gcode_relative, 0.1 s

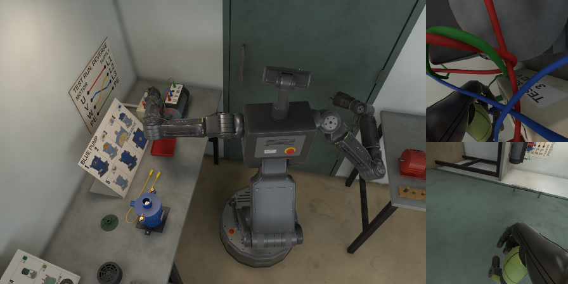R 359 -423 966, 82 -31 -47, 35 94 0, 8, tips 17 31 106, 18 64 108, 7 43 74, -10 41 66, -22 39 59. L 511 644 911, 57 69 -45, -77 64 0, 0, tips 17 -38 105, 18 -58 108, 6 -45 63, -10 -43 56, -22 -42 50. Base. Camera -849 276 2220, 61 0 -80, -4 -100 -3

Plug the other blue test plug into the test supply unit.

T1 G91 G1 X0.0 Y0.0 Z0.0 A0.0 B0.0 C0.0 S8.0
T2 G91 G1 X-0.3 Y0.2 Z-1.6
